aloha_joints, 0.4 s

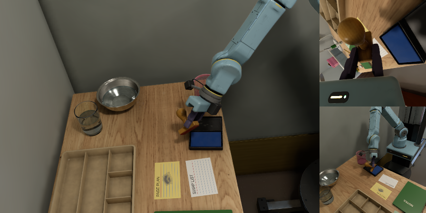R joints 34 38 42 109 -9 6 -133, 648 35 845, 57 35 -75, -52 -55 -65, 29. Torso joints 377. Camera 685 770 1659, 5 -71 -70, -99 4 -12
[0.593, 0.669, 0.741, 1.905, -0.157, 0.108, -2.325, 0.40, 0.377]

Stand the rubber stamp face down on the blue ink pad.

[0.226, 0.498, 0.299, 2.124, -0.025, -0.326, -2.424, 0.00, 0.377]
